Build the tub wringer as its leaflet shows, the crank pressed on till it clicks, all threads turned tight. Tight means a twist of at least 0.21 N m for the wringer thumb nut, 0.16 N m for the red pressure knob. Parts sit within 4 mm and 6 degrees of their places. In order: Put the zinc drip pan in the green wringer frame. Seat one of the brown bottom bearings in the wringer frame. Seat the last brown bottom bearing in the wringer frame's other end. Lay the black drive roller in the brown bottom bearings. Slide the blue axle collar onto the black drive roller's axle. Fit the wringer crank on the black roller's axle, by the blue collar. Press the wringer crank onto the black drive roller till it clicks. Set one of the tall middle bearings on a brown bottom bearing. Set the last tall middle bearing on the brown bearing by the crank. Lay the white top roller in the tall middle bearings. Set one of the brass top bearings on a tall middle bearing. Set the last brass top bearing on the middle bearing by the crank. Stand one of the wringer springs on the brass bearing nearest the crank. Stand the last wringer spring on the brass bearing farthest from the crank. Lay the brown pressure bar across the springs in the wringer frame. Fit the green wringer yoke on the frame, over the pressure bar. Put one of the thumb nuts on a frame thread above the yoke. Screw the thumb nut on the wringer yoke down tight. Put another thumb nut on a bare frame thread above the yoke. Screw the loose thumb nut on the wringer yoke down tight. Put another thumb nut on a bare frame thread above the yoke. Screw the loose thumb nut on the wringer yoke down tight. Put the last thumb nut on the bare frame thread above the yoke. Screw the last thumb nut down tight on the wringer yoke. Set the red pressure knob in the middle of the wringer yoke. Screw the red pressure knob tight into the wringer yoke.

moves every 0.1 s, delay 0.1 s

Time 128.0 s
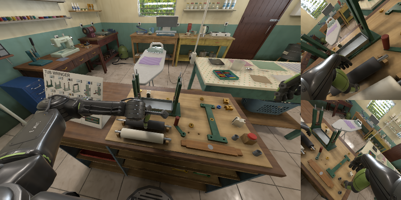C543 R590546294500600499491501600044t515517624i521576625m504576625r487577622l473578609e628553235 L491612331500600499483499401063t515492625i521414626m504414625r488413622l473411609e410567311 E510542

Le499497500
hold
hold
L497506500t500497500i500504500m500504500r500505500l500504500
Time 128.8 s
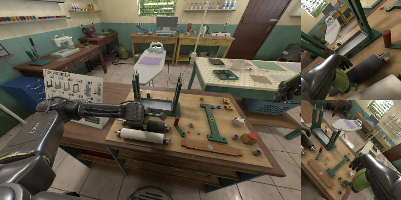C543 R590546294500600499491501600044t515517624i521576625m504576625r487577622l473578609e628553235 L490617331500600499483499401057t515490625i521418626m504417625r488418622l473416609e408569310 E510542

L499513499t500499500i500501500m500501500
L499508499i500499500
Lt499505500i500498500
Lt500502500m500499500
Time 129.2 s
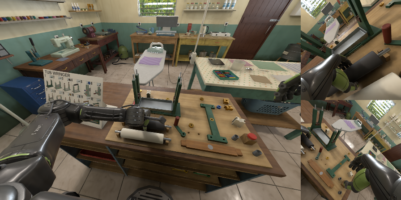C543 R590546294500600499491501600044t515517624i521576625m504576625r487577622l473578609e628553235 L490622332500600499483499401054t515487625i521418626m504418625r488418622l473416609e408572310 E510542

Lt500494500i500506500m500506500r500506500l500506500
Lt500488500i500512500m500512500r500512500l500512500
Lt500488500i500512500r500511500l500511500
Lt500493498i500503499m500501499r500504500l500504500
Lt502478495i500508498m500502498r500503499
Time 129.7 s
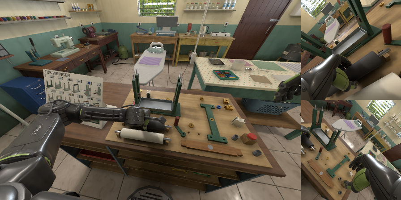C543 R590546294500600499491501600044t515517624i521576625m504576625r487577622l473578609e628553235 L490622332500600500483500401042t515483625i521426626m504426626r488425622l472426609e408572310 E510542

Lt503464488i499514496m500506497r500505499
Lt503463488i499517496m500508498l500502500
L499498499501499500500t503462487i499520495m500512497
Lt503463487r501507498
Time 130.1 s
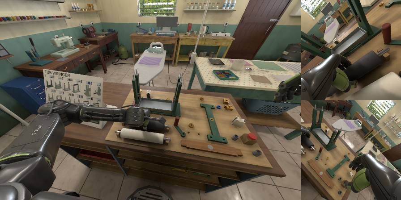C543 R590546294500600499491501600044t515517624i521576625m504576625r487577622l473578609e628553235 L490622331500600499483499402039t515480624i521426625m504425625r487425622l472425609e408572309 E510542

Ll501503500
Lt503465488m501511497r501506499
Lt503467490i500518496r500505499
Lt503468490m500510498
L499497499t502469491i500517497m500509498l500502500
Lt502471492i500516497
L499497499t502472492
Lt502473493i499515497m500508498r501504499
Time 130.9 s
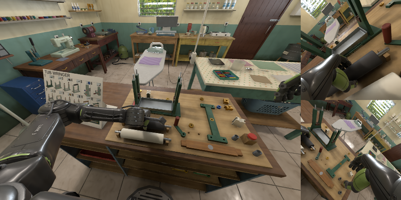C543 R590546294500600499491501600044t515517624i521576625m504576625r487577622l473578609e628553234 L490622331500600500483500401040t515481624i521426626m504426625r488425622l472426609e408572309 E510542

Lt501474493i499514497
hold
Lr500504499
hold
hold
Lt502473493i500515497
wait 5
L499487499e501491503
L500476500e502485505
L502465505
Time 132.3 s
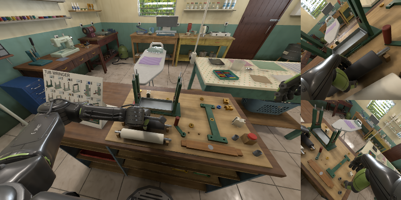C543 R590546294500600499491501600044t515517624i521576625m504576625r487577622l473578609e628553234 L490619331500600500483500401040t515481624i521426626m504425625r488425622l472426609e408571310 E510542

L504457510
L506452515
L508450518t500473493l500501500
L508450519e514473508
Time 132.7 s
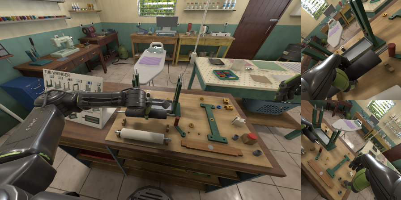C543 R590545294500600499491501600044t515517624i521576625m504576625r487577622l473578609e628553235 L492602337500600500484500401040t516481624i521426626m504426626r488425621l472427609e410563312 E510542

Re500500500 L508449519e513471507
L507450518e513472505
L507449518
L507451518500500501500t499474493i499514497
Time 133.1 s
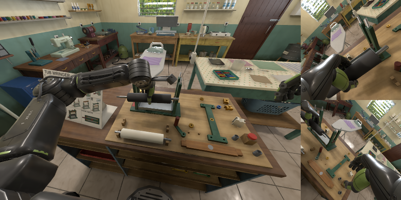C543 R590546294500600499491501600044t515517624i521576625m504576625r487577622l473578609e628553234 L496582345500600500484500401040t516481624i521426626m504426626r488425621l472427609e416551315 E510542

L508450519
L508449519
L508450519
L509454522
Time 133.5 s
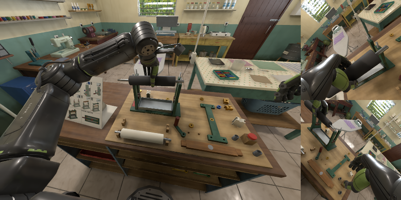C543 R590546294500600499491501600044t515517624i521576625m504576625r487577622l473578609e628553234 L500561354499600499484499401040t516481624i520426626m504426626r487425621l472427609e424541316 E510542

L510463526501501499500
L512486530e521490500
L511510530
L507522522501501500500
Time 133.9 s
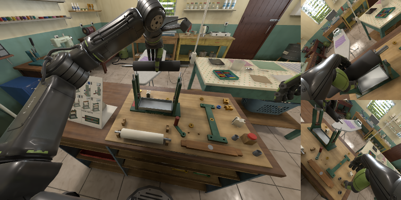C543 R590546294500600499491501600044t515517624i521576625m504576625r487577622l473578609e628553234 L505551366500600499483499402040t516481624i520426626m504426626r487425621l472427609e434533317 E510542

L503519510t498473493i500515497
L500510502
L498501499
hold
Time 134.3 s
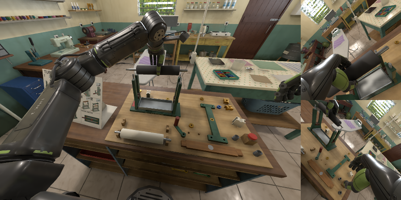C543 R590546293500600499491501600044t515517624i521576625m504576625r487577622l473578609e628553234 L507559371500600500482500402040t515481624i520426626m504426626r487425621l472427609e436537317 E510542

hold
hold
hold
L499498499
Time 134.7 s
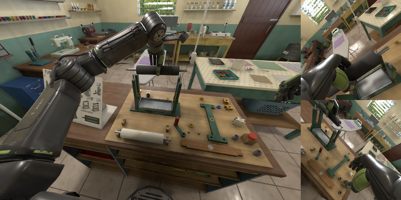C543 R590546294500600499491501600044t515517624i521576625m504576625r487577622l473578609e628553234 L507559371500600500482500402040t515481624i520426626m504426626r487425621l472427609e436537318 E510542

hold
hold
hold
L498505498500500503500
L498514498501500505500
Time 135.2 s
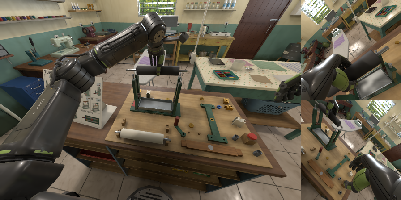C543 R590546294500600499491501600044t515517624i521576625m504576625r487577622l473578609e628553234 L507559371500600500482500402040t515481624i520426626m504426626r487425621l472427609e436537318 E510542

L499522498501500504500
L499525499501500502500
L498528499500500501500
L498528499e496513501
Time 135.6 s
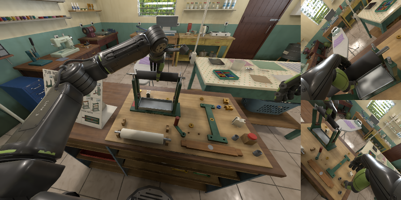C543 R590546294500600499491501600044t515517624i521576625m504576625r487577622l473578609e628553234 L507569371494600501482500402040t515481624i521426626m504426626r487425621l472427609e436542318 E510542

L498528498
L499528498t500474493i500514497m501508497r500503500
L499528499
L499528499
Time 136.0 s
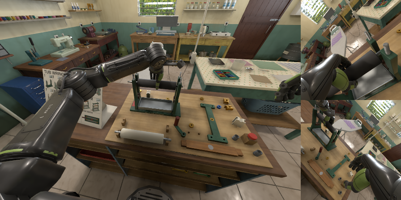C543 R590545294500600499491501600044t515517624i521576625m504576625r487577622l473578609e628553234 L507582371494600501482500402040t515481624i521426626m504426626r487425622l472427609e434548319 E510542

L498524499t500473492r500504499
L498519498
L499509498t500472492i500515496m501509497
L499501499
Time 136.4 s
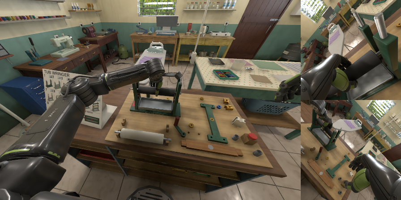C543 R590545294500600499491501600044t515517624i521576625m504576625r487577622l473578609e628553234 L506594370494600501482499402040t515481624i521426626m504426625r487425622l472427609e432555319 E510542

hold
Lt501470491m500509497l500502500
Li499516496
Lt501469491r501505499
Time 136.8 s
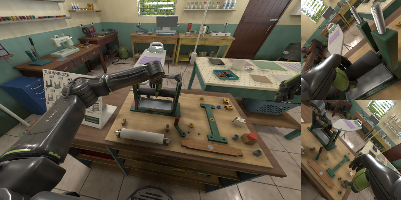C543 R590545294500600499491501600044t515517624i521576625m504576625r487577622l473578609e628553234 L506596371494600501482500402039t515481624i521426625m505426625r487425622l472427609e432556319 E510542

hold
L499496498
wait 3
L499501499500500501500t500470491r500504499
L499507499
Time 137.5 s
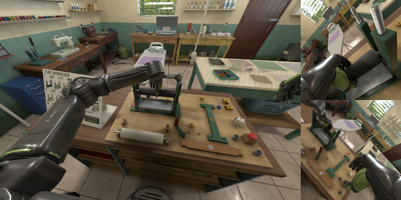C543 R590545294500600499491501600044t515517624i521576625m504576625r487577622l473578609e628553234 L506595370494600501482500402039t515481624i521426625m504426625r488425622l472427609e432555319 E510542

L499510499501500501500
L499510499e501503500
L499509498e501502500
L499508498500500500500e502504500
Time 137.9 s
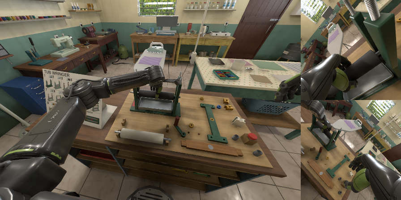C543 R590545294500600499491501600044t515517624i521576625m504576625r487577622l473578609e628553234 L506601371493600501482500402039t515481624i521426625m504426625r487425621l472427609e433557319 E510542

Le502503500
L498499499
hold
hold
L499499499t500477495i500512498m500507498r500503500
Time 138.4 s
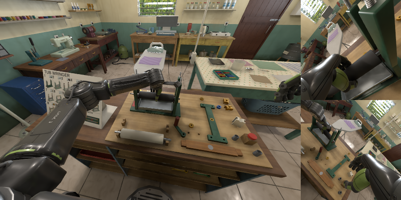C543 R590546294500600499491501600044t515517624i521576625m504576625r487577622l473578609e628553234 L506604370493600501482500402039t515481624i521426625m504426625r487425621l472427609e432559319 E510542

Lt500492499i500504500m500502500r500501500l500501500
Lt500501500i500499500m500499500r500499500l500499500
Lt500503500i500497500m500497500r500497500l500496500
Lt500504500i500495500m500495500r500495500l500495500
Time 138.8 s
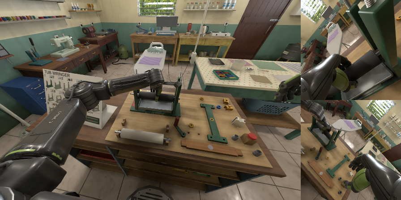C543 R590546294500600499491501600044t515517624i521576625m504576625r487577622l473578609e628553234 L506604371493600501482500402042t515482625i521425626m504425626r487424622l472427609e433559319 E510542

Lt500508500i500491500m500491500r500492500l501492500
Lt500506500i500494500m500495500r500495500
Lt500503500i500498500l500494500
hold
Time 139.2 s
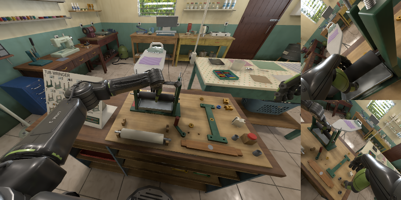C543 R590546294500600499491501600044t515517624i521576625m504576625r487577622l473578609e628553234 L506604371493600501482500402057t515489625i521417626m504417626r487417622l473418609e433559319 E510542

Lt500499500
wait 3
Rt500497501i500504501m500496498r500499500
Rt500488502i498514502m500483488r501486494l501494500
Rt500478500i496520500m501470469r502467475l504475492
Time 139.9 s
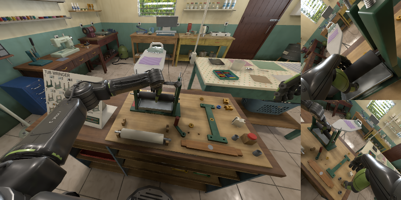C543 R590546294500600499491501600046t515515625i521579626m504573624r487576621l473578609e628553234 L506604371493600501482500402056t515489625i521418626m504417626r487417622l473415609e433559319 E510542

Rt500476498i495521498m502473460r502466456l506461470
Rt500482497i496516497m502486467r502481458l505470456
Rm501499482r501495474l502487464
Rm500500491l500499483
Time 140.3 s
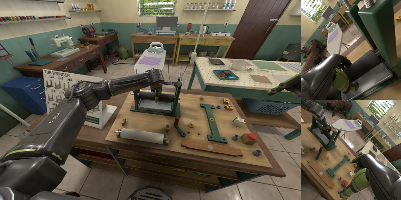C543 R590546294500600499491501600069t515489623i516604624m506543581r490540575l479538572e628553234 L506604371493600501482500402056t515489625i521418626m504417626r487417622l473415609e433559319 E510542

Rl501500496
Rr500500498l501500498 E498500
Rr500500498 E482500
Rr500500498l500500498 E454500
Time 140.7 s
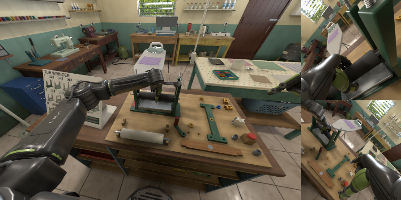C543 R590546294500600499490501600071t515488623i515604624m506543575r490539569l479538563e628553235 L506604371493600501482500402056t515489625i521418626m504417626r487417622l473415609e432559319 E509542

Rr500500498 E425500
Rl500500499 E410500
Rr500501499l500500499 E416500
Rr500501499 E442500
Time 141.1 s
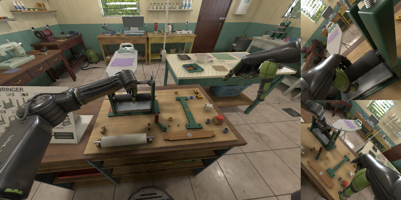C543 R566546319500600499461501592071t515488623i515604624m506543575r490539567l479538561e620553274 L463604367493600499512500401056t515489625i521418626m504417626r487417622l473415609e408559296 E492542

Rl500501499
hold
hold
hold
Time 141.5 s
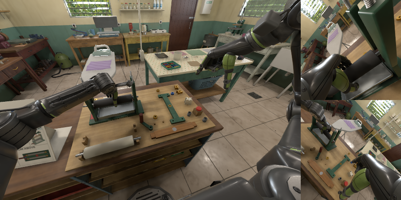C543 R551546329500600499448501585071t515488623i515604624m506543575r490540566l479539560e611553292 L442604361493600498527500404056t515489625i521418626m504417626r487417622l473415609e398559282 E484542

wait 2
R498507507502500497500t500504501i500496501e501501500 L499487498t500504500i500496500m500496500r500496500l500496500
R496516517504500494500t500512501i500488501e502501499 L499474497
R494525527505500492500t500512501i500488500e500504501 L498467489500501500500
R493531534507500490500t500513500i500492499 L496465478500502499500
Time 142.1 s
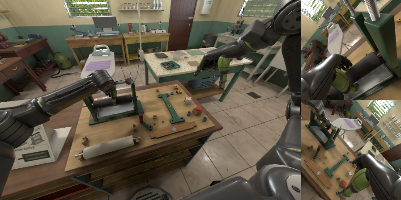C543 R550549333505600502448501585063t515493624i515598626m506543575r490540566l479539560e611553292 L441599360493600498527500404062t515491625i521415626m504414626r487414622l472411609e398557282 E483542

R492535537508500488500t500512500i500491499 L493468465500503499500
R492536538508500487500t500513500i500487500 L490472455500503499500e473487478
R492536539508500487500t500513500i500487500 L489474450500503499500
R492536539508500488500t500505500i500495500m500500499 L490474449499503499500
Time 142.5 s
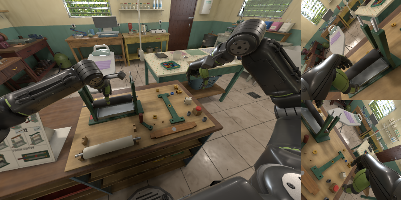C543 R548564349521597511448502585039t515509624i515583625m506543575r490540566l479539560e608557296 L439585347494600499524500403064t515493625i521414626m504413626r487413622l473411609e389551275 E483542

R492536539509500488500t501517498i501485498m500500497r500500497l500500498 L488474450499504499500
R493537539509500488500t500502500i500498500m501500500r500500499l501500500 L485475452499504499500
R493537539508500488500i500499500m500500501r500500501l501500500 L479474454499504499500
R493536538508500488500t499495501i499505501l500500501 L474474457499504499500
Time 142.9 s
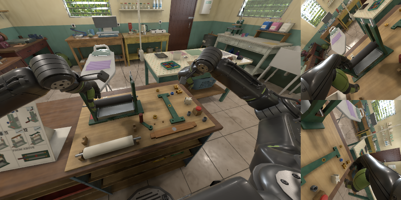C543 R546580367538590522448502585018t515523624i516570624m506543573r490540565l479539559e602564302 L434574327495600499518500402064t515493625i521414626m504413626r487413622l473411609e378547263 E483542

R492537539509500488500r500500501 L469474460499504499500e476492456
R492537539509500488500 L465475461499504499500e479493453
R493537539509500488500i500501500 L464475463500503499500e482497452
R493538539508500487500 L464475464500503499500e485500452
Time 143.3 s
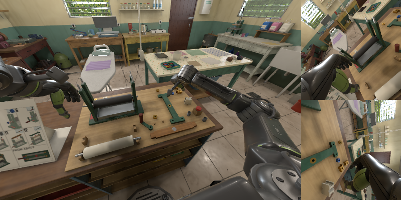C543 R544595384553579531448502586026t515518625i515575625m506543574r490540566l479539560e593571308 L422564310496600499513500401064t515493625i521414626m504413626r487413622l473411609e368544244 E483542

R493538539508500488500 L464475464499504499500e489500453
R494536538508499489500 L464474464499504499500
R495530531507499490500 L464475465500503499500
R497522523506499492500 L466476466500503499500
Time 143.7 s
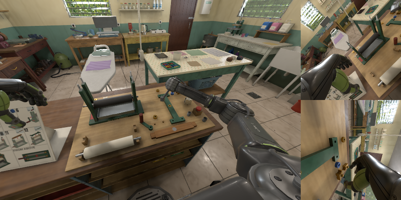C543 R542611402566564539448502586026t515518625i515575625m506543574r490540566l479539560e581579313 L406554295498600499507499400064t515493625i521414626m504413626r487413622l473411609e363544224 E483542

R499511512 L472480471499503499500
L480484479
L490491489500501500500
hold
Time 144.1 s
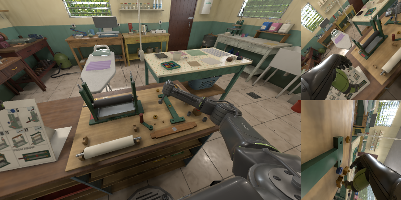C543 R542617408570557542448501585026t515518625i515575625m506543574r490540566l479539560e575581315 L394545283500600499504499400064t515493625i521414626m504413626r487413622l473411609e363546211 E483542

hold
hold
L501499499
hold
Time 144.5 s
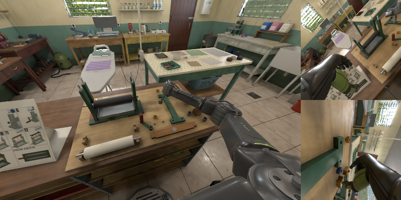C543 R542617408570557542448501585026t515518625i515575625m506543574r490540566l479539560e575581315 L393545282500600499503499400064t515493625i521414626m504413626r487413622l473411609e363546210 E483542

L502499498
L503499499
hold
hold
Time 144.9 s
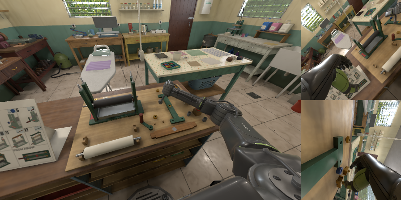C543 R542617408570557542448501585026t515518625i515575625m506543574r490540566l479539560e575582315 L394545282500600499503499400064t515493625i521414626m504413626r487413622l473411609e363546210 E483542

hold
R500508499
R499517499500501500500
R500521499
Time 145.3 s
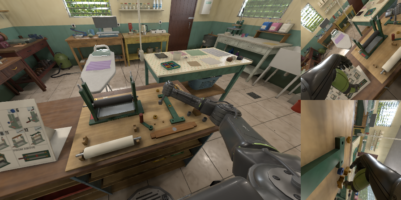C543 R541620408570557542448501585026t515518625i515575625m506543574r490540566l479539560e575582315 L394545282500600499503499400064t515493625i521414626m504413626r487413622l473411609e363546210 E483542

R500518499
R500511499
hold
R501499499
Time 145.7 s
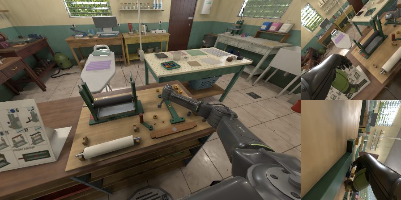C543 R541626408571557542448501586026t515518625i515575625m506543574r490540566l479539560e573585314 L394545282500600499503499400064t515493625i521414626m504413626r487413622l473411609e363546210 E483542

Rt501507500i500494500
Rt500513500i500488500
Ri500488500
Rt501510498i501491498m500500499r500500499l500500499
Rt500501499i500498499m500501500r500500499l501500500
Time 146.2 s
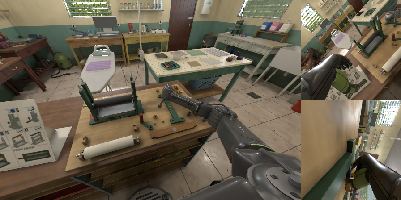C543 R541626408571557542448501586011t515528625i515566626m506543574r490540566l479539560e573585314 L394545282500600499503499400064t515493625i521414626m504413626r487413622l473411609e363546210 E483542

Rt501508498i501491498m500500499r500500498l500500499
Rt501516495i502484495m500500497r500500497l500500497
Rt503526490i504475490l501500497
Rt503527490i504475490m500500497r500500497
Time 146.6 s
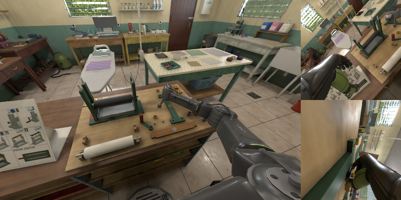C543 R541626408571557542448501586009t515529624i516564625m506543573r490540564l478539558e573585314 L394545282500600499503499400064t515493625i521414626m504413626r487413622l473411609e363546210 E483542

Rt503524491i504477491m500500497r500500497l501501498
Rt502522492i504478492m500500497l500500498
Rt502520493i503480493m500500497r500500497l500500498
Rt502518494i503482494m500500497l500500498
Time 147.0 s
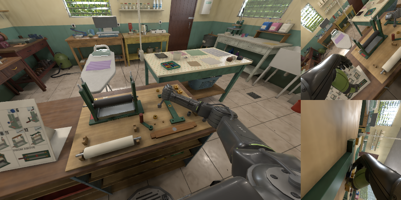C543 R541626408571557542448501586008t515530624i515563625m506544568r490540560l479540555e573585314 L394545282500600499503499400064t515493625i521414626m504413626r487413622l473411609e363546210 E483542

R501497499t502516495i503484495m500500497r500501497l500501498
R500488498500499499500t502515495i503485495m500500497l500501498
R497479495500497496500t501514496m500500497l500501498
R486475484500492488500m500501498r499501499
